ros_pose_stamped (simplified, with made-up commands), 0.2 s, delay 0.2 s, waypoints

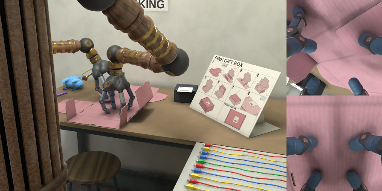R 617 -39 19, -1 -1 -100, 71 70 -1, 81, tips 0 -53 178, 48 -1 177, 0 48 176, -48 0 177. L 761 36 72, 8 -54 -84, -12 83 -55, 103, tips 0 69 181, 54 1 179, 0 -54 179, -55 0 179. Base. Camera -822 -729 626, 89 34 -32, 35 -94 -1
right_pose: {position: {x: 0.6172, y: -0.0391, z: 0.0192}, orientation: {x: -0.384, y: -0.923, z: 0.005, w: 0.002}}
right_gripper: {position: 0.0813}
right_thumb: {thumb_x: 0.0000, thumb_y: -0.0529, thumb_z: 0.1780}
right_index: {index_x: 0.0479, index_y: -0.0006, index_z: 0.1769}
right_middle: {middle_x: 0.0001, middle_y: 0.0479, middle_z: 0.1765}
right_ring: {ring_x: -0.0481, ring_y: -0.0004, ring_z: 0.1769}
left_pose: {position: {x: 0.7606, y: 0.0360, z: 0.0719}, orientation: {x: -0.066, y: 0.956, z: -0.286, w: 0.020}}
left_gripper: {position: 0.1032}
left_thumb: {thumb_x: 0.0000, thumb_y: 0.0686, thumb_z: 0.1807}
left_index: {index_x: 0.0543, index_y: 0.0005, index_z: 0.1787}
left_middle: {middle_x: 0.0004, middle_y: -0.0542, middle_z: 0.1791}
left_ring: {ring_x: -0.0545, ring_y: -0.0005, ring_z: 0.1785}
base: {forward: 0.0000, left: 0.0000, turn_left: 0.000}

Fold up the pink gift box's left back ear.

right_pose: {position: {x: 0.6170, y: -0.0387, z: 0.0081}, orientation: {x: -0.383, y: -0.924, z: 0.002, w: 0.001}}
right_gripper: {position: 0.0875}
right_thumb: {thumb_x: 0.0000, thumb_y: -0.0538, thumb_z: 0.1790}
right_index: {index_x: 0.0530, index_y: -0.0004, index_z: 0.1785}
right_middle: {middle_x: -0.0002, middle_y: 0.0526, middle_z: 0.1789}
right_ring: {ring_x: -0.0537, ring_y: -0.0002, ring_z: 0.1787}
left_pose: {position: {x: 0.7608, y: 0.0351, z: 0.0707}, orientation: {x: -0.067, y: 0.955, z: -0.287, w: 0.020}}
left_gripper: {position: 0.0884}
left_thumb: {thumb_x: 0.0000, thumb_y: 0.0541, thumb_z: 0.1782}
left_index: {index_x: 0.0544, index_y: 0.0001, index_z: 0.1790}
left_middle: {middle_x: 0.0004, middle_y: -0.0543, middle_z: 0.1792}
left_ring: {ring_x: -0.0547, ring_y: -0.0004, ring_z: 0.1785}
base: {forward: -0.0001, left: -0.0002, turn_left: 0.000}
